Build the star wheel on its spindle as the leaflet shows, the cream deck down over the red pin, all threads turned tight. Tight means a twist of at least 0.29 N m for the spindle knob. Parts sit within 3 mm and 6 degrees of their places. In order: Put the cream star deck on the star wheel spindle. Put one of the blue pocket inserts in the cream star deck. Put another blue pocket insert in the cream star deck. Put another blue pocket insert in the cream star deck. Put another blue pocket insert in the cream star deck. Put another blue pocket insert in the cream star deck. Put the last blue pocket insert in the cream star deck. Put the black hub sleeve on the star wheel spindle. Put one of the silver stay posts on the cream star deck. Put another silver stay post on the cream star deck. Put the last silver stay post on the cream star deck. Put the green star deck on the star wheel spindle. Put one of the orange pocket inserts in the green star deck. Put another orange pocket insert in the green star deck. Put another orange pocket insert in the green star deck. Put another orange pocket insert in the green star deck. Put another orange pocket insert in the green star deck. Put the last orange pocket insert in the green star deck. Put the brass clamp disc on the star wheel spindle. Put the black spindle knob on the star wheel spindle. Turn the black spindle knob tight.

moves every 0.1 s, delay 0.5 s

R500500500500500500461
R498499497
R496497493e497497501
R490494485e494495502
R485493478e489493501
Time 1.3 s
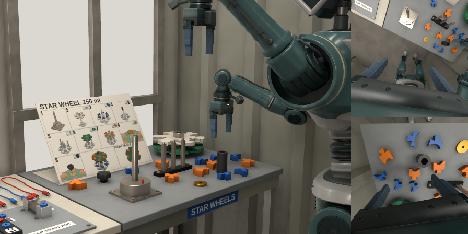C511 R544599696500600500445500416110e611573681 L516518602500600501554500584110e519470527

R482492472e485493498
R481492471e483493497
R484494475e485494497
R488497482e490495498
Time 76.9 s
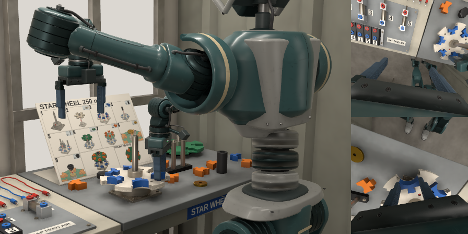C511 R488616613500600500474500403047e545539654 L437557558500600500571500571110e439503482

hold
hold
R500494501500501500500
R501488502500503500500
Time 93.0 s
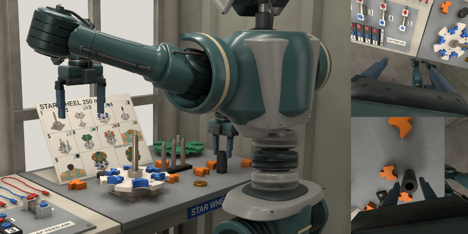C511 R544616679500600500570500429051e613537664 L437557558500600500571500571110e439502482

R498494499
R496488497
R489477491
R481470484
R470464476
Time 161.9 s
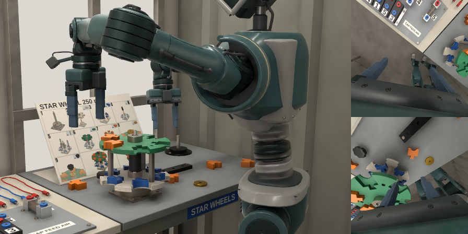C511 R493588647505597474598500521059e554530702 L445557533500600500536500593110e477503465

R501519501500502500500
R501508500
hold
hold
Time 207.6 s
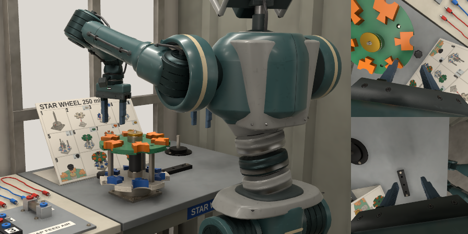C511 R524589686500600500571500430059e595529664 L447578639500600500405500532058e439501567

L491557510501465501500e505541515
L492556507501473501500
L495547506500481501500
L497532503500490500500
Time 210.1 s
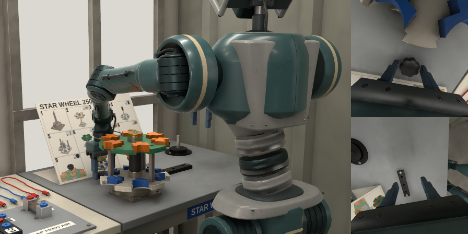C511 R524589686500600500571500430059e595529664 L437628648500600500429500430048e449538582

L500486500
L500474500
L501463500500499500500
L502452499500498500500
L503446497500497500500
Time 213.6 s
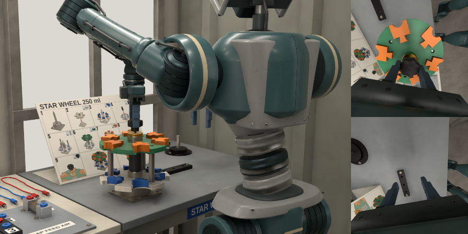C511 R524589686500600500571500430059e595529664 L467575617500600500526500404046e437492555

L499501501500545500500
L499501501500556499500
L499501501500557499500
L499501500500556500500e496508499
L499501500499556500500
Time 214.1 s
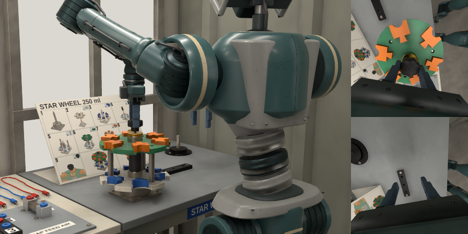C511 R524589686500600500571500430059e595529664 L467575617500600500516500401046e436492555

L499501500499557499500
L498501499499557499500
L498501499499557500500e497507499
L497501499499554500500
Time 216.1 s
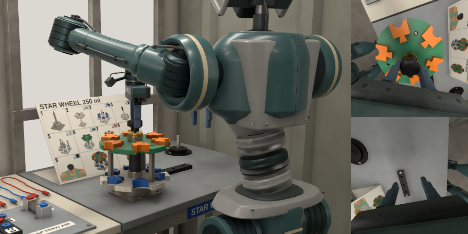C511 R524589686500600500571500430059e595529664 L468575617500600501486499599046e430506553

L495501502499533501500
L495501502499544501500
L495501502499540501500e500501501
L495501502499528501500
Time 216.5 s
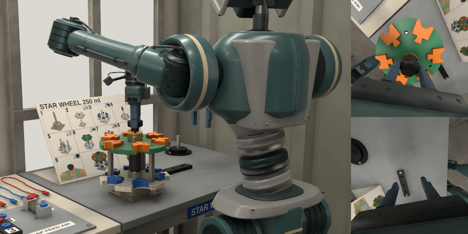C511 R524589686500600500571500430059e595529664 L468575617501600501515499599046e430507553

L496501502499520501500
L496501503500518501500
L496501503500518501500
L496501503500521501500
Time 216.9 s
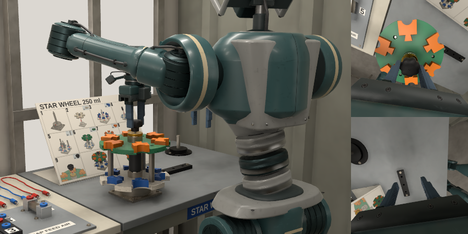C511 R524589686500600500571500430059e595529664 L468576617501600501562499578046e429509553

L496501503500533501500
L496501503500543501500e500501501
L496501503500532501500
L497501503500513501500
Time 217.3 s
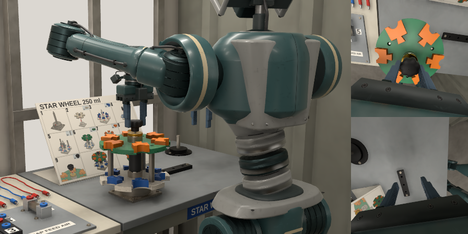C511 R524589686500600500571500430059e595529664 L468576617501600500582499557046e429509553

hold
hold
L499501501500500500500
hold
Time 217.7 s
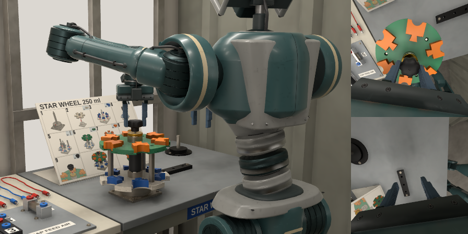C511 R524589686500600500571500430059e595529664 L468576617501600500599499516046e429510553

hold
hold
L500500500500500500500
hold
hold
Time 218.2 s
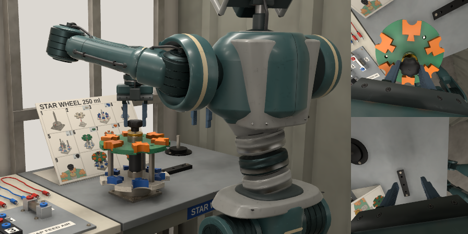C511 R524589686500600500571500430059e595529664 L468576617501600500599499510046e429510553

hold
L498501502500476501510
L497501503500453501508
L498501503500442501500e502495502
L500500501500443500500
L500500500500443500500
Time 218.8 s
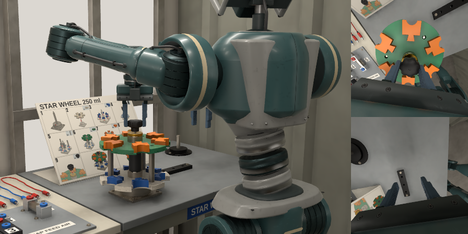C511 R524589686500600500571500430059e595529664 L468576617501600500600499510046e429510553

L500500500500443500500e501493499
L500500500500442500500
L500500500500442501500
L500500500500442501500
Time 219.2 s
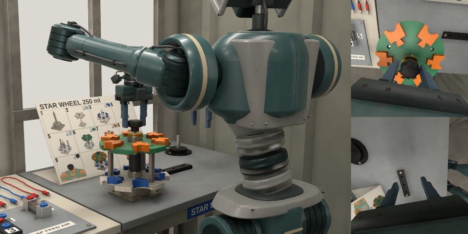C511 R524589686500600500571500430059e595529664 L467576618500600500575500567054e429509553

L500500500500443501500e502493500
L500500500501443500500
L500500500501443500500
L500500500500442500500e503492501
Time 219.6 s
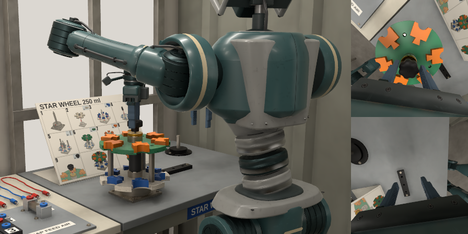C511 R524589686500600500571500430059e595529664 L467576618500600500492500600054e430506554

L500500500500442500500
L500499500500443501500
L500500500500442501500
L500500501500442500500e504491501
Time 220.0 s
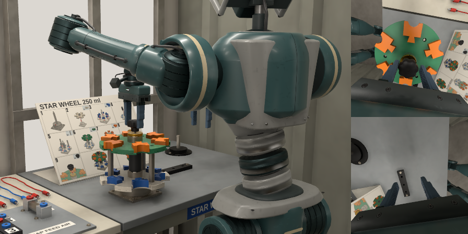C511 R524589686500600500571500430059e595529664 L467576617500600500422500562054e431504553

L500500500500442500500
L500500500500443501500
L500500499500443501500
L500500500500443500500e505490502
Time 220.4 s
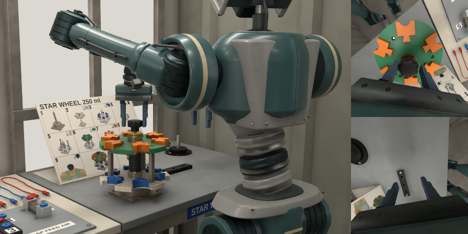C511 R524589686500600500571500430059e595529664 L467576617500600500401500484054e432501554

L500500500500443500500
L500500500500442500500
L500500500500450500489
L500500500500489500500
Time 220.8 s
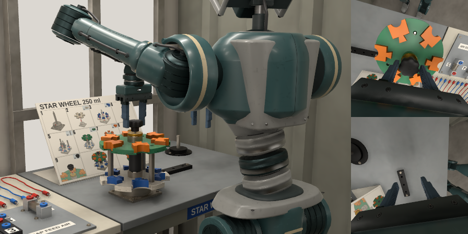C511 R524589686500600500571500430059e595529664 L467576617500600500437500423054e433498554

L500500500500531500500
L500500501500554500500e496507499
L500500501500558500500
L500500500500558500495
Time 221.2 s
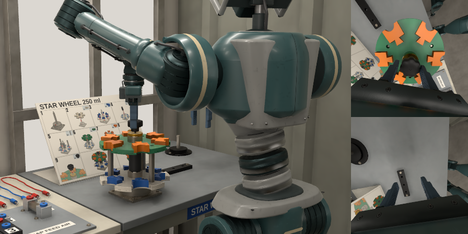C511 R524589686500600500571500430059e595529664 L467576617500600500520500402053e435494555

L500500500500556499500
L499500499500543499500
L499500499500529499500
L499500499500521500500e499500498
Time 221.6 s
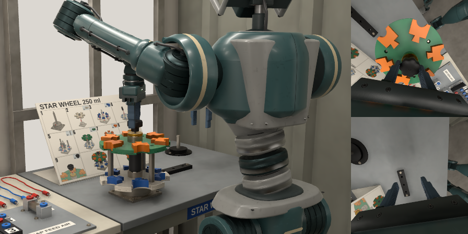C511 R524589686500600500571500430059e595529664 L467576618500600500462500408047e434496555

L499500499500519500500
L498500499500519499500
L498500499500522499500
L498500498500535499500
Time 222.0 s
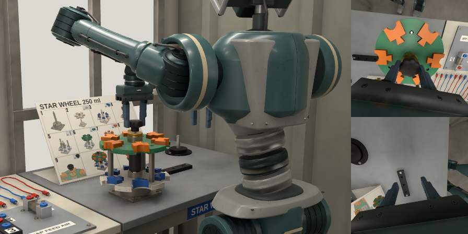C511 R524589686500600500571500430059e595529664 L467576618500600500415500448047e433500554

L498500498500549499500
L497500498499556499500e497506498
L497500498499558500500
L496500499499558500500
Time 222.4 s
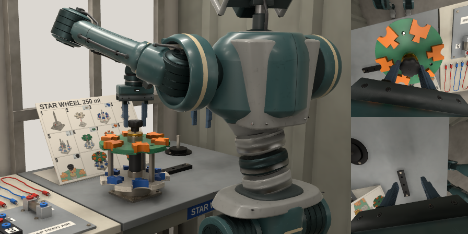C511 R524589686500600500571500430059e595529664 L468576618500600500403500475047e432501554

L496500499499558500500
L495500499499558500500e497505497
L495500499499556500500e499503499
L495500500499543500500
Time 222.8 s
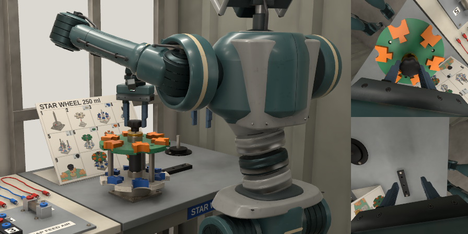C511 R524589686500600500571500430059e595529664 L468576618500600501412500548047e431503554

L494500500499528500500
L494500501499521500500
L494500501499519501500
L494500501500519501500
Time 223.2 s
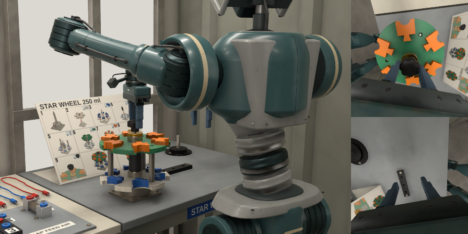C511 R524589686500600500571500430059e595529664 L468576617500600501476499597047e430506554

L494500501500521501500
L494500502500534501500
L494500502500548501500e500501501
L495500502500556501500e500501501
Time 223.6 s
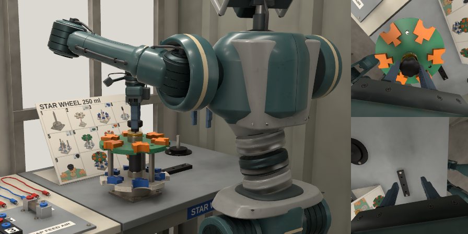C511 R524589686500600500571500430059e595529664 L468576617501600500512500599047e430508553

L495500503500558501500e499503500
L495500503500559500500e499504500
L496500503501554500500e499503499
L496500503501535500500
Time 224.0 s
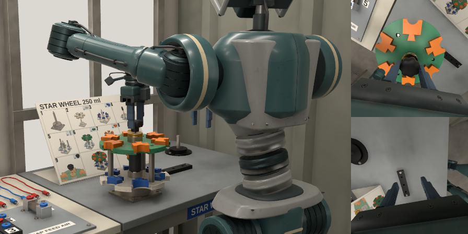C511 R524589686500600500571500430059e595529664 L468576617501600500557500582047e429509553

L497500504501514500500
hold
hold
L499501501500500500500
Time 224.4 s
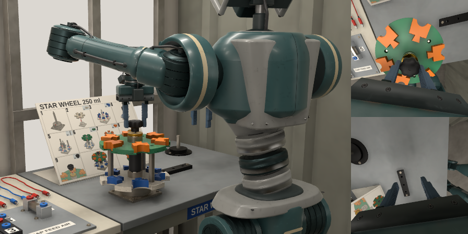C511 R524589686500600500571500430059e595529664 L468576617500600499599500515047e429510553

hold
hold
hold
L500500500500500500500
hold
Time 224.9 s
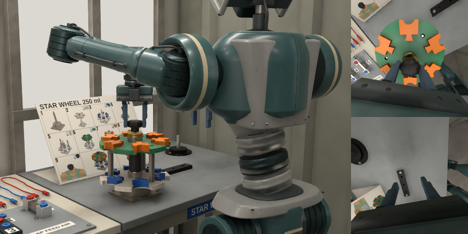C511 R524589686500600500571500430059e595529664 L468576617500600499600500502047e429511553

hold
hold
L500500501500495500510
L498500502501475500508
L498500503501454501500
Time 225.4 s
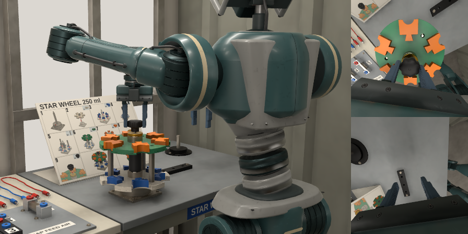C511 R524589686500600500571500430059e595529664 L468576617500600499600500501047e429511553

L498500502500444501500e502495502
L500500501500442500500
L500500500500442500500
L500500500500442500500e501494499
L500499500500442501500
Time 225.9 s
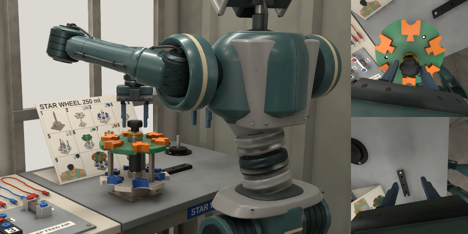C511 R524589686500600500571500430059e595529664 L467576617500600500597500524055e429510553

L500499500500441501500
L500500500501442501500e501494499
L500500500501442500500
L500500500500442500500
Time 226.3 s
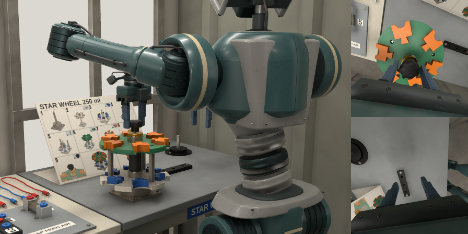C511 R524589686500600500571500430059e595529664 L467576617500600500548500588055e430508553

L500500500500441500500e503492501
L500500500500441501500
L500500500500442501500
L500500500500442500500
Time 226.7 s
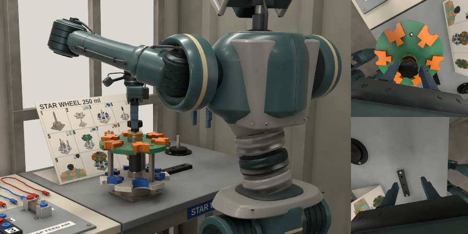C511 R524589686500600500571500430059e595529664 L467576617500600500467500594055e430506553

L500500500500442500500e503491500
L500500500500442500500
L500500500500441501500
L500500500500441501500
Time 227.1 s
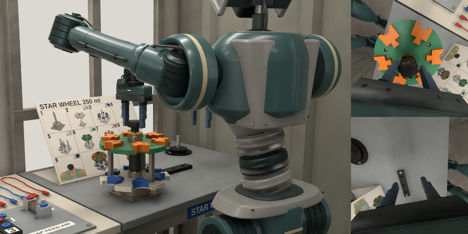C511 R524589686500600500571500430059e595529664 L467576617500600500407500538055e431503554

L500500500500442501500e504490501
L500500500500442500500
L500500500500442500500
L500500500500441501500e506489501
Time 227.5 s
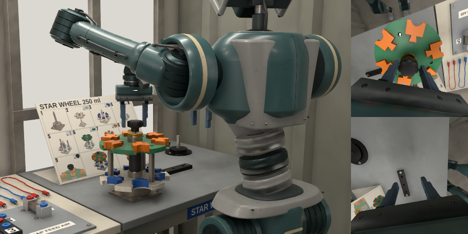C511 R524589686500600500571500430059e595529664 L467576618500600500410500457055e433500554

L500500500500449501488
L501500500500488500500
L500500500500530499500
L500500502500554499500
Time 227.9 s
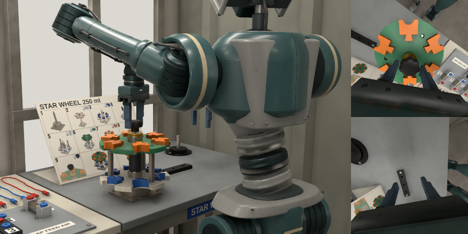C511 R524589686500600500571500430059e595529664 L467576618500600500471500404055e434496554

L500500501501559500500e495508498
L500500501501559499494
L500500500500559499500
L500500500500558499500
